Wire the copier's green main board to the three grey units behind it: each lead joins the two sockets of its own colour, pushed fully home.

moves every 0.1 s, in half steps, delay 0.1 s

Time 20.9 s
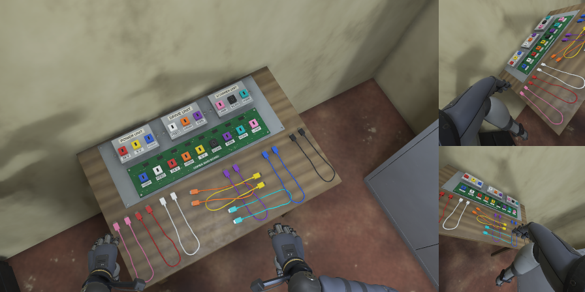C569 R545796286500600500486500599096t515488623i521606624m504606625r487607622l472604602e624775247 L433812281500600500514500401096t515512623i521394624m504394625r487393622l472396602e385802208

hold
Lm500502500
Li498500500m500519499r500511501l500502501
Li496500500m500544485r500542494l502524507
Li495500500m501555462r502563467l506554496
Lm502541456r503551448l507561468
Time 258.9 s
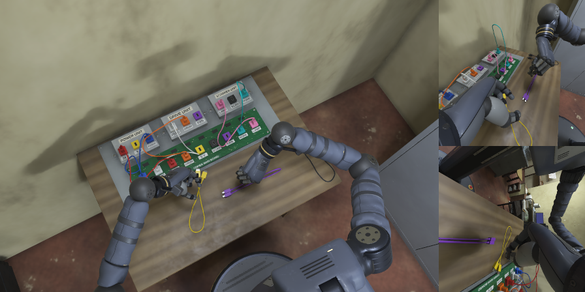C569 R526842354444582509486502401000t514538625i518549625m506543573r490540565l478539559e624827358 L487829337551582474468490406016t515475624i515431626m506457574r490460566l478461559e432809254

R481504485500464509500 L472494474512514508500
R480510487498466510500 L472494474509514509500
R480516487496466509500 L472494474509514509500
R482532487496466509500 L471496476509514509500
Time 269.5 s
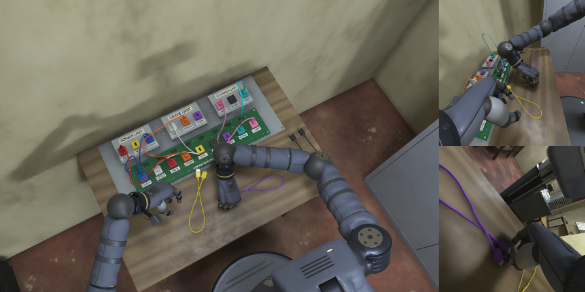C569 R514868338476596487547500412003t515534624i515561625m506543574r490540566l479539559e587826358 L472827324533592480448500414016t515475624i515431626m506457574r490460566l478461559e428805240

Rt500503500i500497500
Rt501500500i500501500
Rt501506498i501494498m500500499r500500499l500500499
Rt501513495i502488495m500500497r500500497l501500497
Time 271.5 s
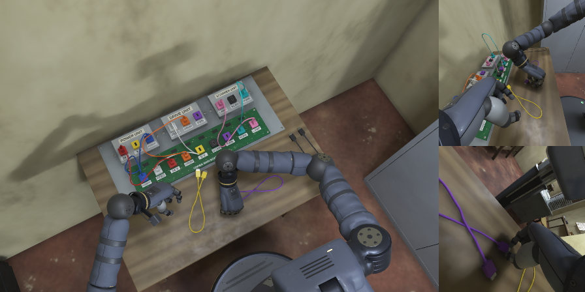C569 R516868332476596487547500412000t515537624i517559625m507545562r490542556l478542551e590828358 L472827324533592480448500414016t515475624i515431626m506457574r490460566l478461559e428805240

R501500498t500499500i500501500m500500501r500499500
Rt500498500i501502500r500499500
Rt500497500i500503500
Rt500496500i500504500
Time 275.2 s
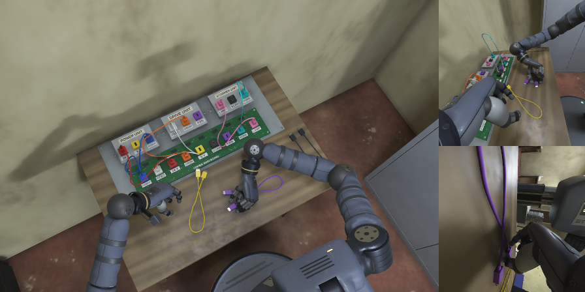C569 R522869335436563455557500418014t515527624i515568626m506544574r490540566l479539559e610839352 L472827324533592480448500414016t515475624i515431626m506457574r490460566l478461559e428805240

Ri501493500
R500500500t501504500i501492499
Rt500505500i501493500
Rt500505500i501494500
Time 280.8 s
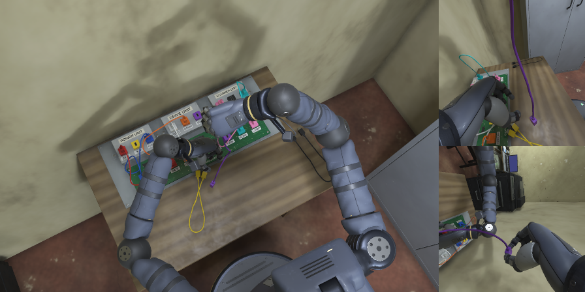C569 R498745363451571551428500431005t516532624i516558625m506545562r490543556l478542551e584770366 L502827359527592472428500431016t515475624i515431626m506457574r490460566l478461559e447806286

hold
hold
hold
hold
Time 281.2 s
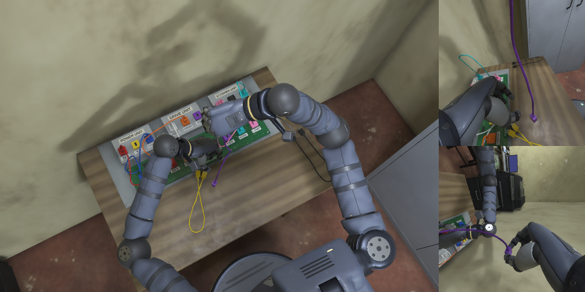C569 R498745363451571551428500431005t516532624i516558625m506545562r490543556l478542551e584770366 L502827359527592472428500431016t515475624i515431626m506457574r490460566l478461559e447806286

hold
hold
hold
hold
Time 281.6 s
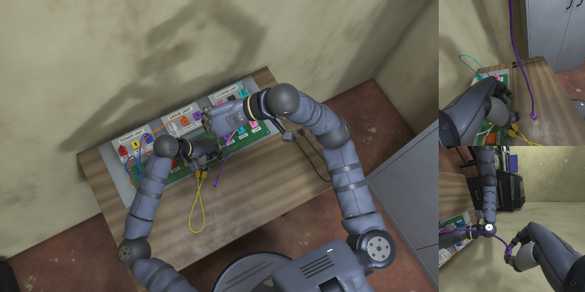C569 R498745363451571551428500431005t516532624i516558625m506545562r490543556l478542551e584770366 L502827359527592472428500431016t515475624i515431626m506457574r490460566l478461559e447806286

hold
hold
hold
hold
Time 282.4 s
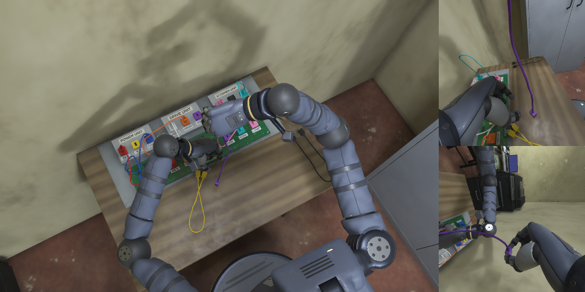C569 R498745363451571551428500431005t515532624i516558625m506545562r490543556l478542551e584770366 L502827359527592472428500431016t515475624i515431626m506457574r490460566l478461559e447806286

hold
hold
hold
hold
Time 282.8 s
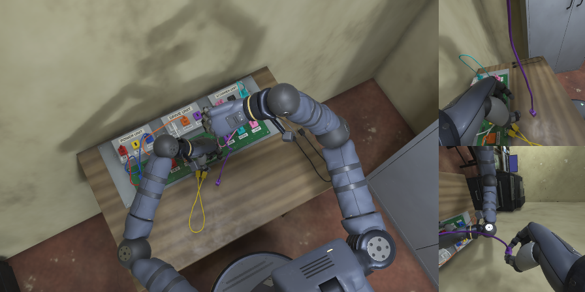C569 R498745363451571551428500431005t514532624i516558625m506545562r490543556l478542551e584770366 L502827359527592472428500431016t515475624i515431626m506457574r490460566l478461559e447806286

hold
hold
hold
hold
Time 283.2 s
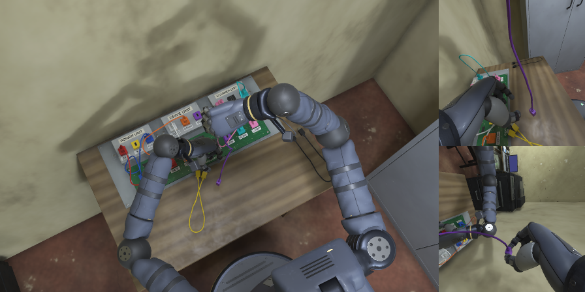C569 R498745363451571551428500431005t514532624i516558625m506545562r490543556l478542551e584770366 L502827359527592472428500431016t515475624i515431626m506457574r490460566l478461559e447806286

hold
hold
Rt503516495
L501500498500498500500
L502504495500494500500
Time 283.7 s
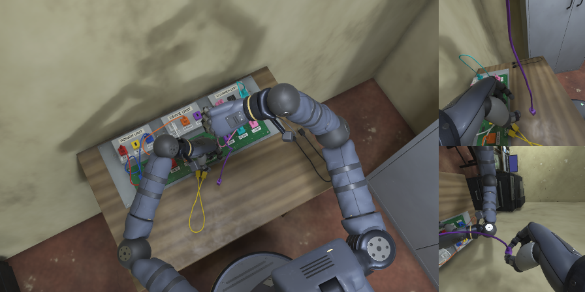C569 R498745363451571551428500431005t515532624i516558625m506545562r490543556l478542551e584770366 L502827359527592472428500431016t515475624i515431626m506457574r490460566l478461559e447806286

L503508488500488500500
L502514481497478501500
L503518477495472502500
L504518476495472502500
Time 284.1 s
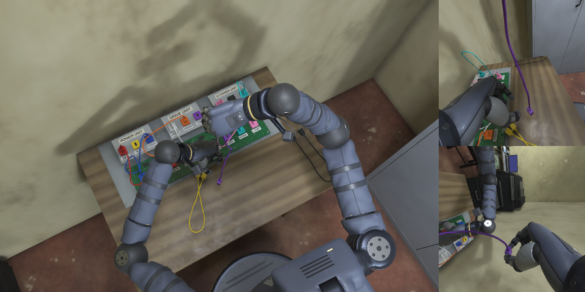C569 R498745363451571551428500431005t515532624i516558625m506545562r490543556l478542551e584770366 L502829357529592474435499424016t515475624i515431626m506457574r490460566l478461559e444808282

L504518476497472501500
L504516480497476501500
L504510486497484501500e487500479
L503504493e491494490
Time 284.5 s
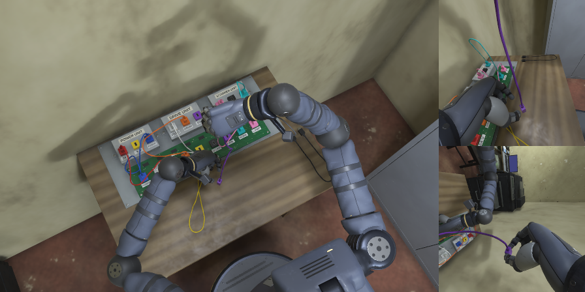C569 R498745363451571551428500431005t515532624i516558625m506545562r490543556l478542551e584770366 L503833352533592478452496412016t515475624i515431626m506457574r490460566l478461559e440810274

L501502498500498500500
hold
hold
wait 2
L503508499
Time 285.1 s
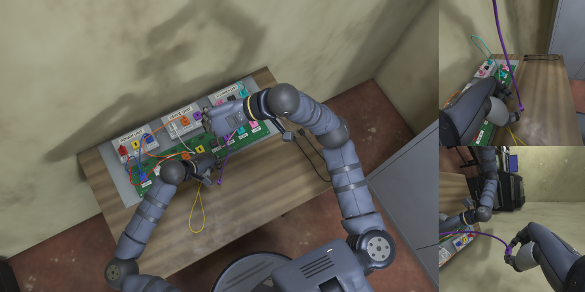C569 R498745363451571551428500431005t515532624i516558625m506545562r490543556l478542551e584770366 L504834351534592478455495411016t515475624i515431626m506457574r490460566l478461559e439809273

L508520497500498500500
L511530494501498498500
L514534493
L511528494
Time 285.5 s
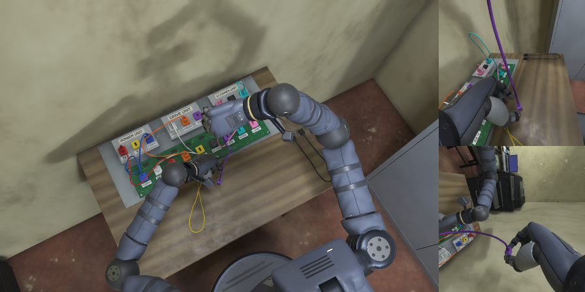C569 R498745363451571551428500431005t515532624i516558625m506545562r490543556l478542551e584770366 L505837350534591479456496410016t515475624i515431626m506457574r490460566l478461559e439812272

L509518495
L503508497
hold
L500500500
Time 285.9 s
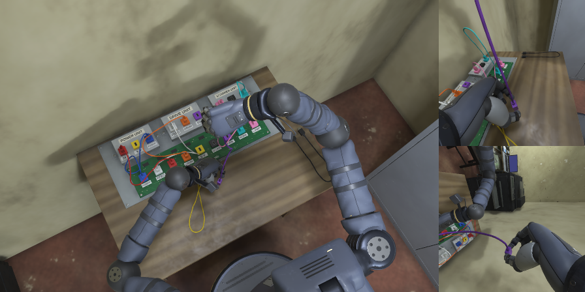C569 R498745363451571551428500431005t515532624i516558625m506545562r490543556l478542551e584770366 L507842349535591479456496410016t515475624i515431626m506457574r490460566l478461559e440814271

Lt500495500i500506500
hold
Lt500495500i500506500
Lt500495500i501506500
Lt500496500i501506500
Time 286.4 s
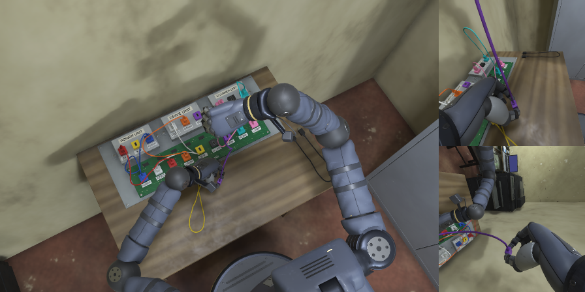C569 R498745363451571551428500431005t515532624i516558625m506545562r490543556l478542551e584770366 L507842349535591479456496410008t515470624i515437626m506457574r490460566l478461559e440814271

Lt500495500i501507500
Lt501488496i502513495m500500499r500500499l501500499
Lt503474489i504525488m500500497r500500497l501500497
Lt505464482i507534480
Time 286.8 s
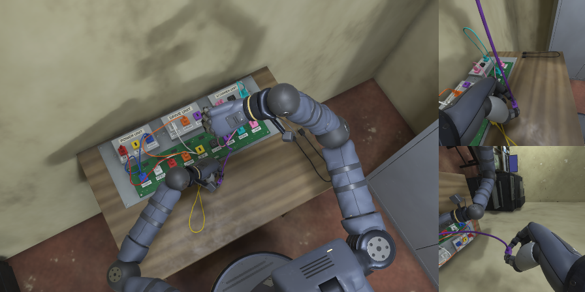C569 R498745363451571551428500431005t515532624i516558625m506545562r490543556l478542551e584770366 L507842349535591479456496410004t515468625i516441627m506457574r490460566l478461559e440814271

Lm500500497r500500497l501500497
Lt505465483i506534481m500500497r500500497l501500498
Lm500500497l500499498
Lm500500497r500500497l500500498
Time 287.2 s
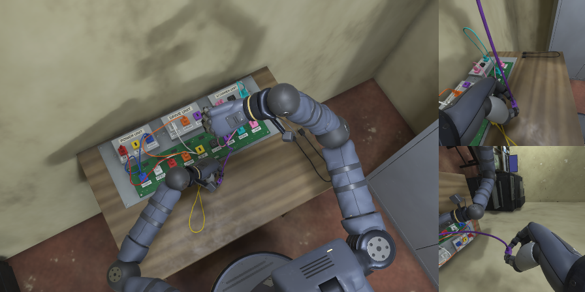C569 R498745363451571551428500431005t515532624i516558625m506545562r490543556l478542551e584770366 L507842349535591479456496410002t515466624i516441625m506456570r490460562l479461555e440814271

hold
Lm500500497r500499497l500499498
R499502502498500499500 L500500500501498498500
R499506506495502498500 L497498501m500500497r500499498l500499498
R496514514486506496500 L495498502503496499500
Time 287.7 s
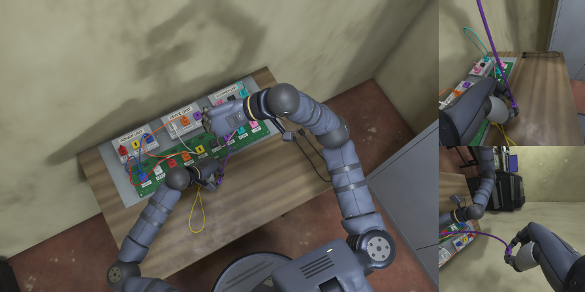C569 R498745363451571551428500431005t515532624i516558625m506545562r490543556l478542551e584771366 L507842350535591479456496410003t515466624i516441625m506456566r490459558l479459552e440814271

R495522522478510495500 L491498505506492501500m500499498r500499499l500499499
R493528530475514493500 L490498507508490501500
R492532533471516491500 L489498506507488499500
R492536533469518491500 L489496506508488497500m500500499r499499499
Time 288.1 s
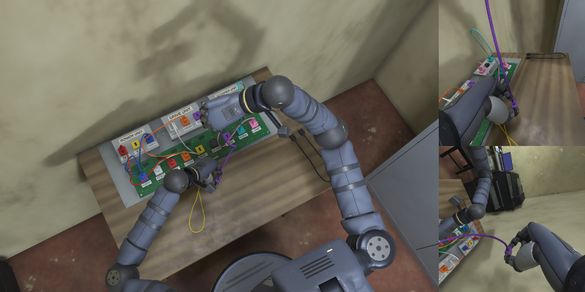C569 R497750367458580543423493437005t515532624i516558625m506545562r490543556l478542551e583772366 L505841351536592485461500408003t515466624i516441625m506455564r490459557l478458551e439814269

R492536533469520491500 L487496505509488500500
R491534535472520490500 L486498507509488500500
R493536536474520490500 L489498506508486497500
R493538536473522492500 L489496506506486496500
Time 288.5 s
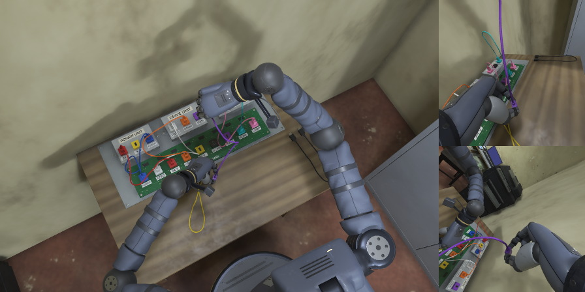C569 R496758374470591528414486451005t515532624i516558625m506545562r490543556l478542551e581775366 L502841353538592494470506405003t515466624i516441625m506455563r490458556l478458551e437815265

R493538536473524492500 L488496508505488498500
R493536536475526493500 L488498508507488499500
R493536534476528494500 L489498506508486497500
R492536533476528494500 L487498505506486496500
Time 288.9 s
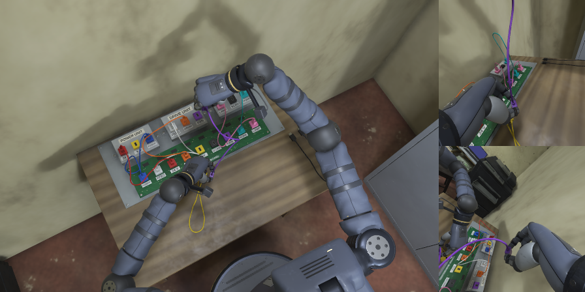C569 R494767382480597513406484471005t515532624i516558625m506545562r490543556l478542551e579777365 L500840355540592503480512403003t515466624i516441625m506455563r490458556l478458551e436816261

R492536533476526494500e498506499 L489496506504486495500
R493538536476528494500e500504500 L488496508504486495500
R494538537478530495500 L488498508503486497500
R495536535479530497500 L488498508502486496500
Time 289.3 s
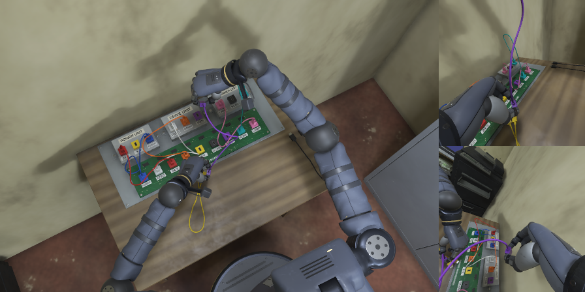C569 R493775389486599498401486495005t515532624i516558625m506545562r490543556l478542551e579779365 L497839356542590511491516402003t515466624i516441625m506455563r490458556l478458551e436817258

R493536534481530498500 L488496508502486495500
R493538534480530500500 L488498508502486495500
R496538533480532500500 L488498508502486495500
R497538536482532501500 L488498508500486496500
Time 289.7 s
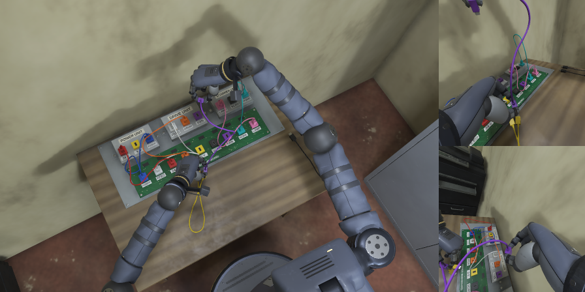C569 R491784397486598485403489520005t515532624i516558625m506545562r490543556l478542551e578782365 L494839358544588517503518402003t515466624i516441625m506455563r490458556l478458551e436818257

R495538535483532503500 L489496506500486496500
R496538533482532505500 L488496508501486494500e499498497
R496538533482532505500 L488498508498486495500
R496540533484532506500 L488498508498486495500
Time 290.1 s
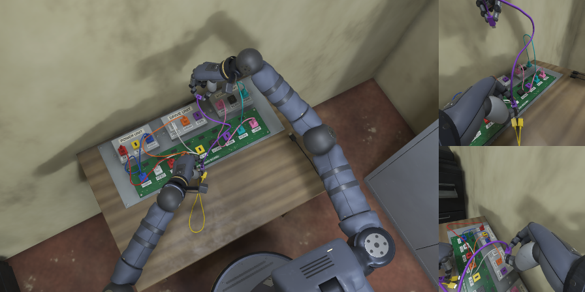C569 R490792404479595476411492545005t515532624i516558625m506545562r490543556l478542551e579787366 L492838360546586522514518403003t515466624i516441625m506455563r490458556l478458551e436819256

R498540534483532508500 L488496508498486495500
R498538534483532508500 L488498508496488494500
R497540531484532511500 L488498508496488494500
R497550527485530513500 L488498508495486496500
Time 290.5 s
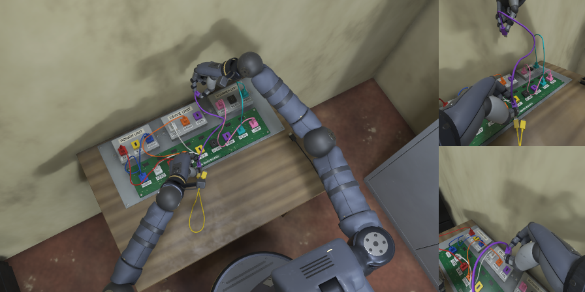C569 R489801411467589470425495566005t515532624i516558625m506545562r490543556l478542551e581793366 L489838362547585525525515404003t515466624i516441625m506455563r490458556l478458551e436819256

R499562522485530513500 L488496508495486496500
R502572516485530513500 L490496509496488494500
R501584512487526514500e531562494 L490496509494488495500t506465483i507534482r500499500
R501592507489520510500 L488498508494488495500
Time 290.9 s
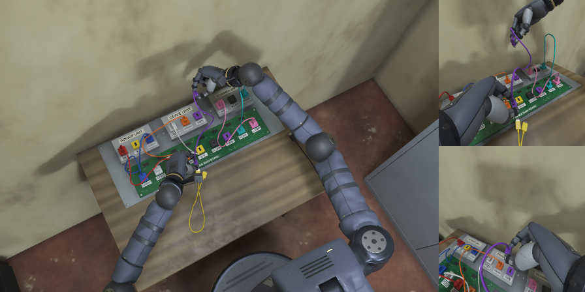C569 R488814417451582469443497582005t515532624i516558625m506545562r490543556l478542551e585804366 L486837364548583527535510407003t515466624i516441625m506455563r490458556l478458551e436820257

R501594507492514508500 L487496510494488495500
R499592506496508505500 L488498508494488495500
R498588504 L488496508495488498500
R498578504 L488496508495492498500
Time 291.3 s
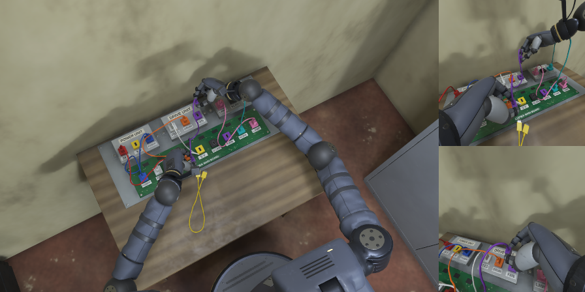C569 R487835418443577470453499588005t515532624i516558625m506545562r490543556l478542551e589816363 L483837366549583527544504410003t515466624i516441626m506455563r490457556l478458551e437819260

R498564504 L490496509496494498500
R501546503 L493498506498496499500
R500526500 L494498504
R500512500
